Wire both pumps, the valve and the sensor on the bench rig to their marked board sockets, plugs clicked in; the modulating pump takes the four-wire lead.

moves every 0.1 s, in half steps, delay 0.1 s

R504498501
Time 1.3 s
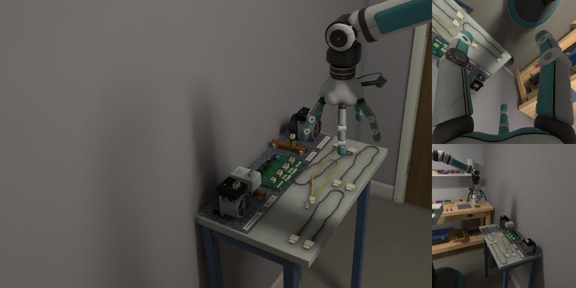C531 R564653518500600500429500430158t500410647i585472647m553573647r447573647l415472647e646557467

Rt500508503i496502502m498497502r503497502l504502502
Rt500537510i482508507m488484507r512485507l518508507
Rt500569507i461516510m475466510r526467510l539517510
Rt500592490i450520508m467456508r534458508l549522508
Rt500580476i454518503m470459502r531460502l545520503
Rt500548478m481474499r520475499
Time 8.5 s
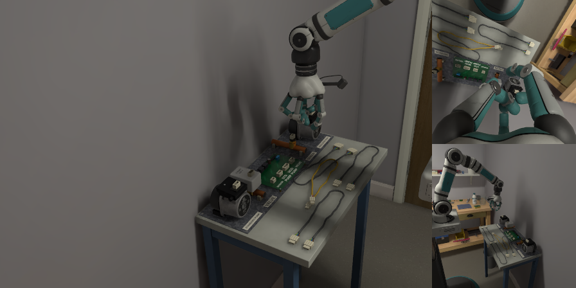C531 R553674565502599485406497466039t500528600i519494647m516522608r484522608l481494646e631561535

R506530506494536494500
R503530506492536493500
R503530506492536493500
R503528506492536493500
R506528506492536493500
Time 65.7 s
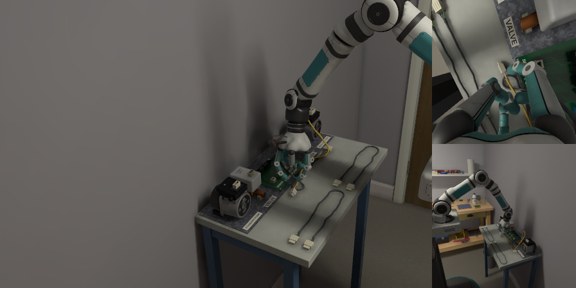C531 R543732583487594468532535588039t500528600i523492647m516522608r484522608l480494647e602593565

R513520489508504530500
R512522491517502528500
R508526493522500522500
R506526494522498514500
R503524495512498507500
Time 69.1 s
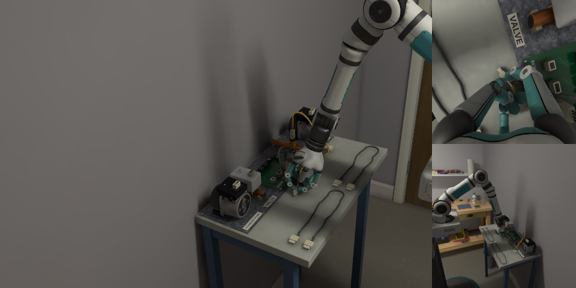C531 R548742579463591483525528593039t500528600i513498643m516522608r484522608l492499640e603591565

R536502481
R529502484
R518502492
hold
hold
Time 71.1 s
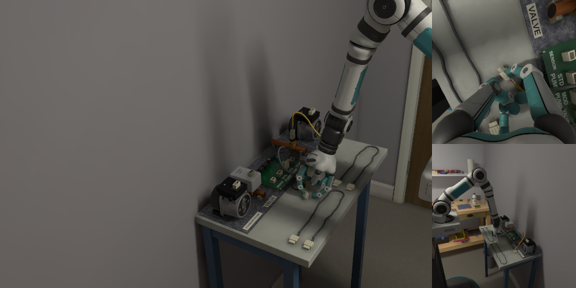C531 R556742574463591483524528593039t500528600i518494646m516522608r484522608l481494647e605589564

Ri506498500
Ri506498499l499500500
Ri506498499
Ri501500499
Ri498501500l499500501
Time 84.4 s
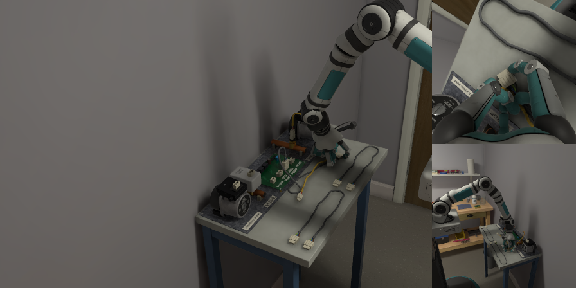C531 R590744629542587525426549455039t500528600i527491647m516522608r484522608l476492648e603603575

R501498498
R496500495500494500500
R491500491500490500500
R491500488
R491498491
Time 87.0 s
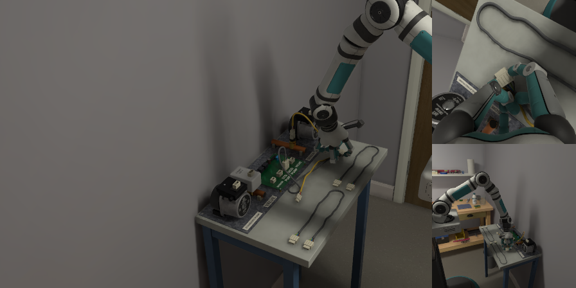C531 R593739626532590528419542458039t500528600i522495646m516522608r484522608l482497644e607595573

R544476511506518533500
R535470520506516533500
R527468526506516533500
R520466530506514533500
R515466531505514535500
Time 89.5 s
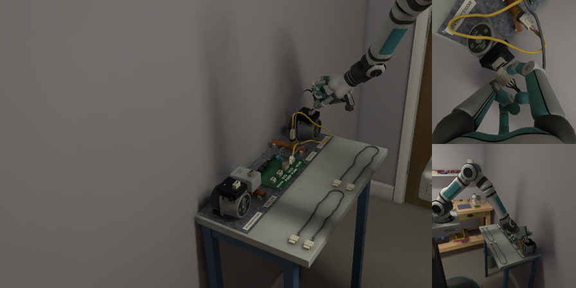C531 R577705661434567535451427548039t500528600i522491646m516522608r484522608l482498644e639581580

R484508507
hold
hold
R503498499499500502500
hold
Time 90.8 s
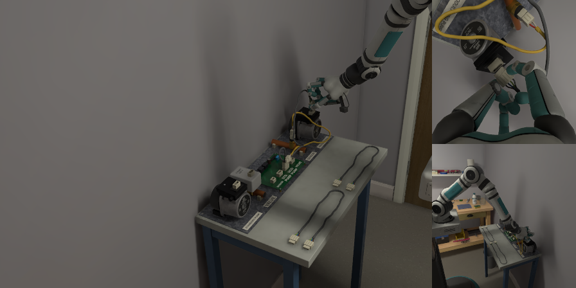C531 R574707662433566535452426548039t500528600i522491646m516522608r484522608l482498644e637584583

hold
hold
R504498497497506505500
R504500497495510513500
R503500499494510515500
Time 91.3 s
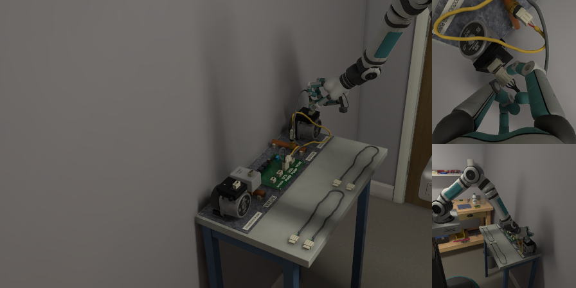C531 R574707662433565536456426551039t500528600i522491646m516522608r484522608l482498644e637584583

R504502500492510514500
R504504497492510514500
R504504497495510513500
R503504499497506510500
R501504498
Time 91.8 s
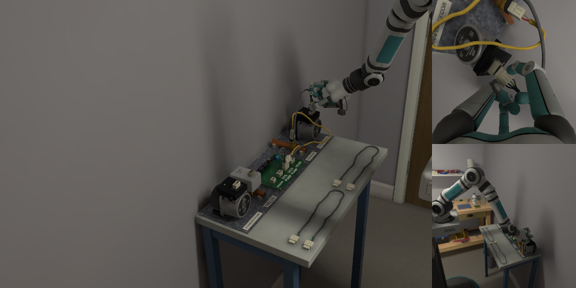C531 R574708662428558538470424558039t500528600i522491646m516522608r484522608l482498644e637586585

R499502502
R500500504
R500500504
R500500504
R499500502503500499500
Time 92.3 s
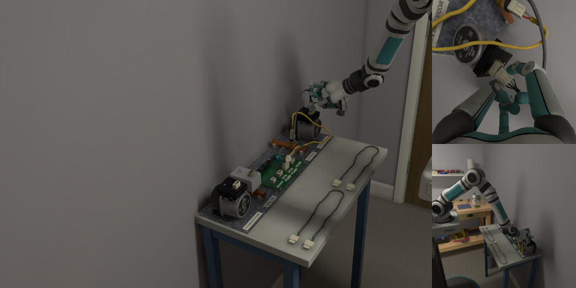C531 R574709663427557538471424559039t500528600i522491646m516522608r484522608l483498644e637588586

R500502500505500498500
R502504497509500500500
R504504493512498500500
R503504490514498499500
R505504491514498499500
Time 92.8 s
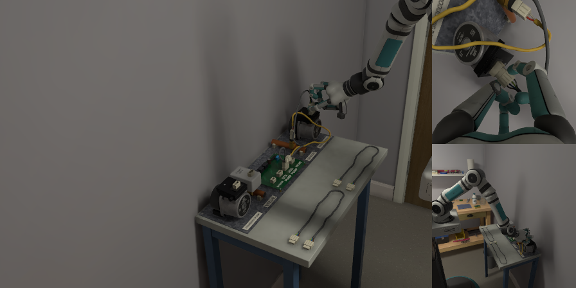C531 R574710663428555541470420552039t500528600i523492646m516522608r484522608l484499643e637588586

R504504493
hold
hold
R502508497
R503516495
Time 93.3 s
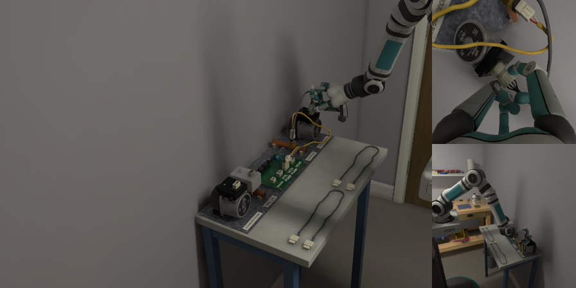C531 R574710662427553544469418548039t500528600i523493646m516522608r484522608l484500643e637589586

R503514495
R502510497
hold
hold
R500504496
R499500497501502498500
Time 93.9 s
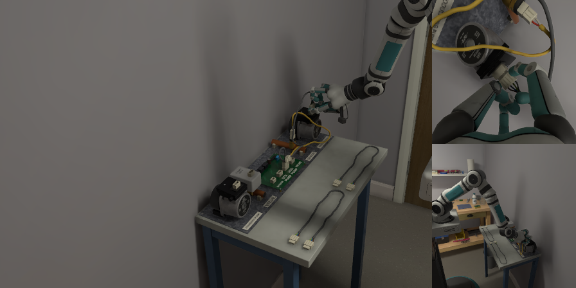C531 R574711662427553544469418548039t500528600i523495645m516522608r484522608l484503642e636590587

R499500497
R499500497500500500500
R501500498
hold
hold
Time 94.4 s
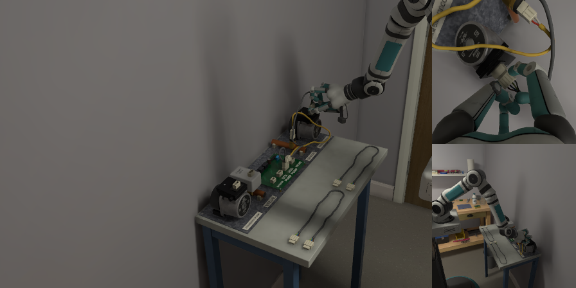C531 R574711662428553544469418547039t500528600i523494645m516522608r484522608l484502642e636589587

Ri504499500l494498500
Ri505498500
Ri507498500l494498500
Ri504499500l494498499
Ri499499501l493494501
Ri497500501l495493503
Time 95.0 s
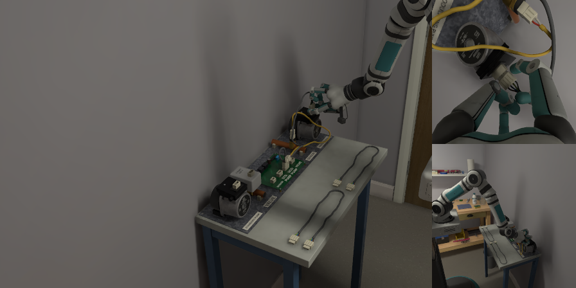C531 R574711662428553544469418548039t500528600i529492645m516522608r484522608l478500642e636589587

Rl499494503
Ri498500501l502497502
Rl501498502
hold
hold
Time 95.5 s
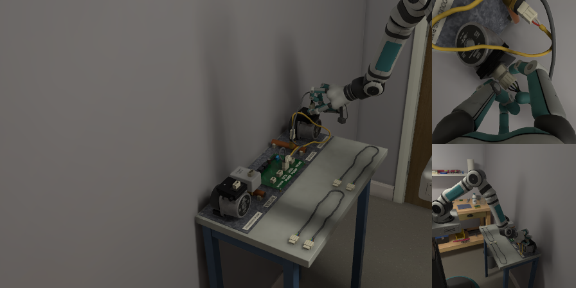C531 R574711662428553544469418548039t500528600i526492647m516522608r484522608l475492645e636589587

R498488499506496490500i499500500
R496480500512492479500
R494474499514490476500
R496476500513490477500i499500499
R499476502509494484500i498500499
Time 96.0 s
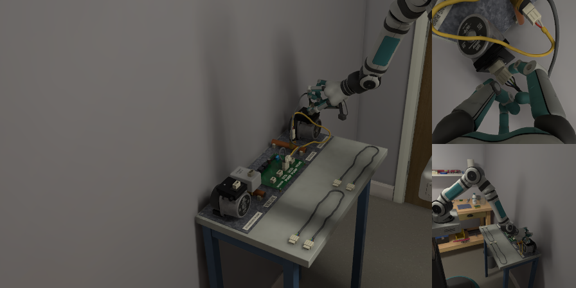C531 R573708662433559545455420539039t500528600i526491647m516522608r484522608l474492646e635586583

R501478503504498493500i497501498
R501484503i496502497
R502492501i495503497
R503496499500500500500i495503497
Ri495502499
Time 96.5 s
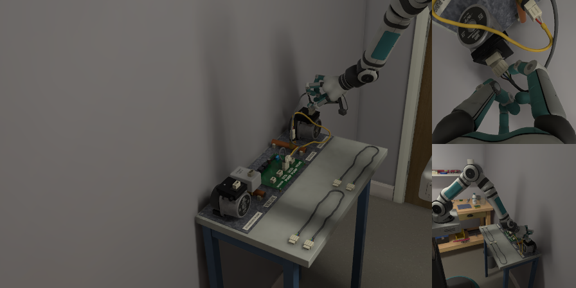C531 R573704663435562545450421536039t500528600i525492646m516522608r484522608l474492646e635582580

Ri496502500
Ri497500501
Ri499499502
Ri500497502
Ri501496501
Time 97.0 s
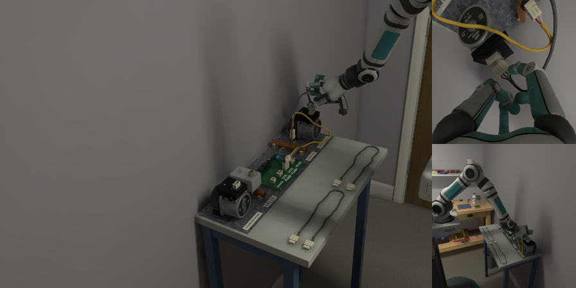C531 R573704663435562545450421536039t500528600i524493648m516522608r484522608l474492646e636582580

Ri501496499
Ri503495499
R499500502i504495499
R497498505i502497498
R497498505i498500498
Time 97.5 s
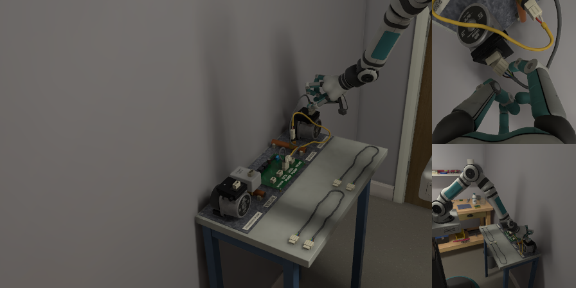C531 R573704663435562545450421536039t500528600i529489647m516522608r484522608l474492646e635582580

Ri493504497
Ri491507498
Ri493508499
Ri495509500
Ri495509500
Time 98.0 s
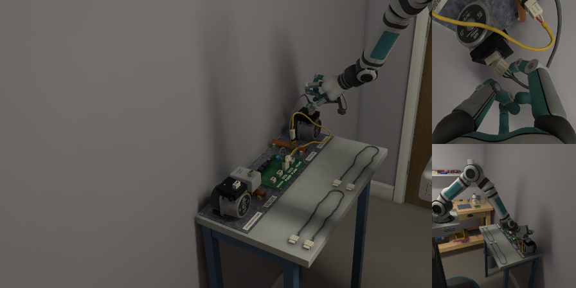C531 R572704664436562545449421536039t500528600i528491647m516522608r484522608l474492646e635583580

Ri493506499
Ri496499499l506502501
Ri492494497
Ri491492496l506502501
Ri492492496l506502500
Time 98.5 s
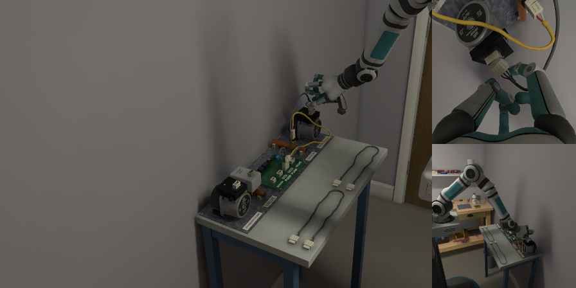C531 R572704664435562545450421535039t500528600i524495647m516522608r484522608l478493647e635583580

Ri493492497l506502500
Ri495492498l506502500
Ri496492500l506502500
Ri498493501l507502499
Ri498495502
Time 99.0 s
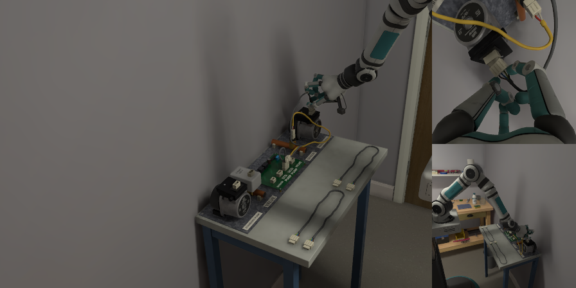C531 R572704664435561545450421535039t500528600i522491646m516522608r484522608l486496648e635583580

Ri498498502
Ri496501501
Ri494503498
Ri492505496
R503502502497500501500i494503496
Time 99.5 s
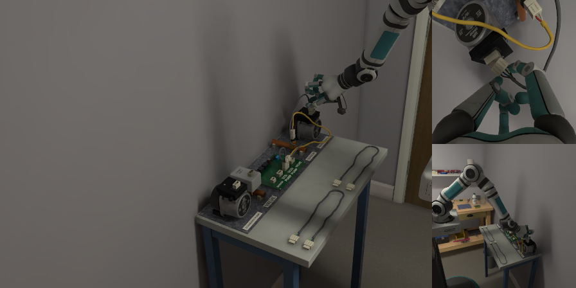C531 R572704664435562545450421536039t500528600i525492649m516522608r484522608l490497647e635583580

R507506504492500507500
R509508505488500509500i496498497
R508506502i496495497l500498500
R508506502493500505500i494491497l500495501
R510506503486500508500l499493502
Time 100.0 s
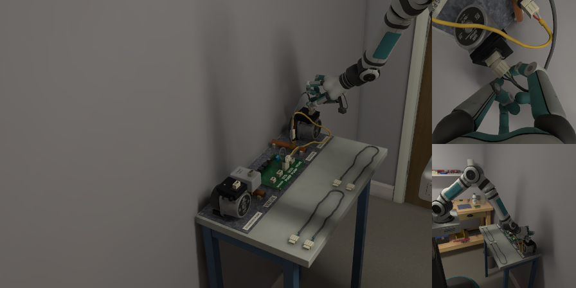C531 R573705664432561541454421541039t500528600i525495646m516522608r484522608l491499646e636584582

R512508507482500511500i492492499l498491503
R514510508481500513500i489493499l498492502
R514512508485500510500
R511516504i493498499l501505498
R509520500497500501500i487497496
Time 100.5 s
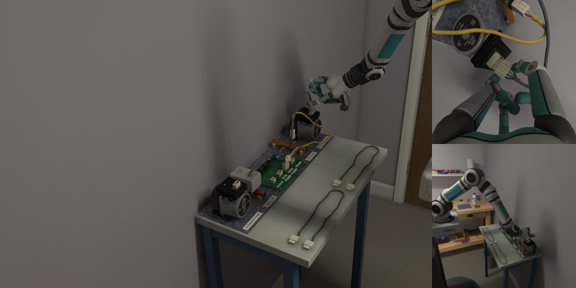C531 R574706665426559532462423552039t500528600i530494649m516522608r484522608l489490648e639588586

R509520500i483494494
R508520502
R510520503
R511522504
R510526503
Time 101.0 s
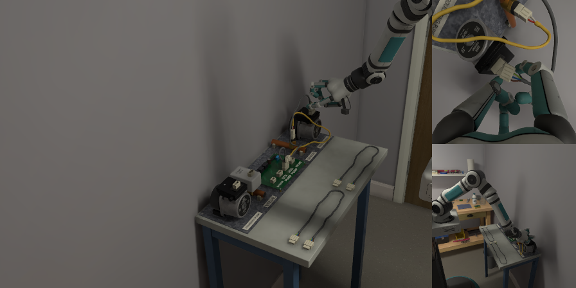C531 R575709665425558531462423552039t500528600i535500648m516522608r484522608l490497647e639590588

R510524503
R509520505
R505512507
R501498510i477485496
R500488509
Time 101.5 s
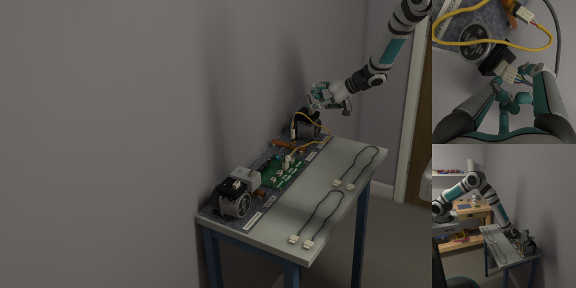C531 R575710664425558531462423552039t500528600i536503647m516522608r484522608l490496647e639591589

R500482509
R501482507
R502484505
R503488504
Ri485497495
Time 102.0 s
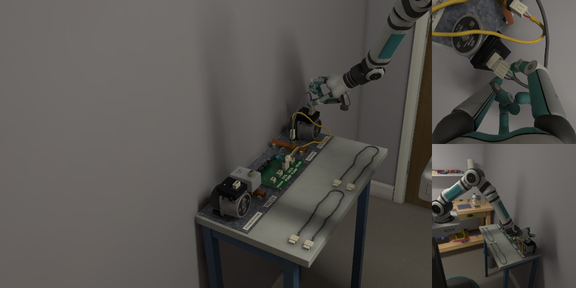C531 R574705665425559531462424552039t500528600i528492648m516522608r484522608l490496647e639588587

Ri486496495
Ri486496495l501501500
Ri485496494l502502500
R503502502497502501500
R506504501491504504500i485496494l503502500
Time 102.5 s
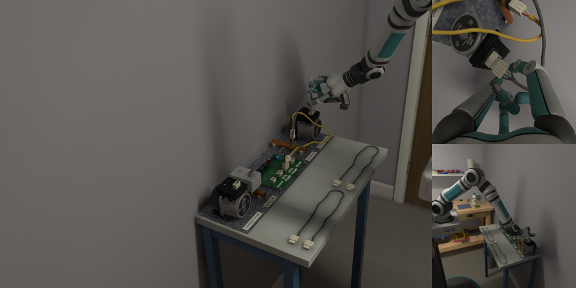C531 R574705665426559531462424553039t500528600i526491648m516522608r484522608l490497647e639587586

R508506502486506508500i485496494l503501499
R508508502484508512500i485496494l504500498
R507508499488506509500i484496494l502497498
R505506498494504503500l500495499
R504506500l499492500
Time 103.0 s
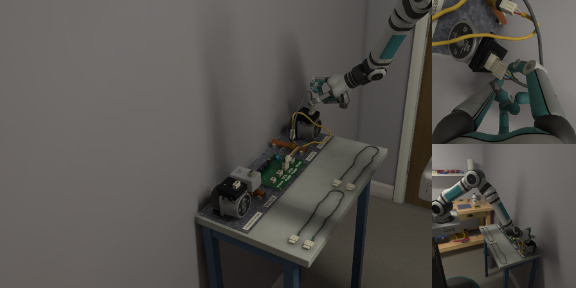C531 R574706665422556529471428563039t500528600i526489647m516522608r484522608l491499646e640589588

hold
hold
Ri494505501l510504494
Rl513506492
Ri493504500l512505493
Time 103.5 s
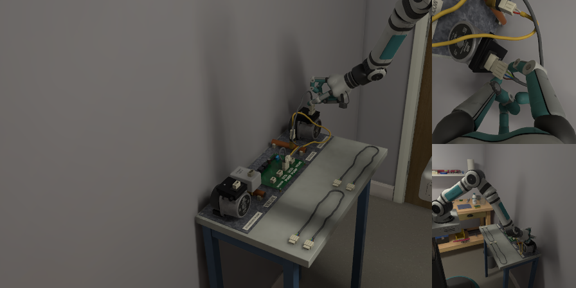C531 R574706665423556529471428564039t500528600i528491649m516522608r484522608l491497645e640590588

Ri490501498l505501497
Ri489501497l499498501
Ri489502498l497497502
Ri490502498
hold
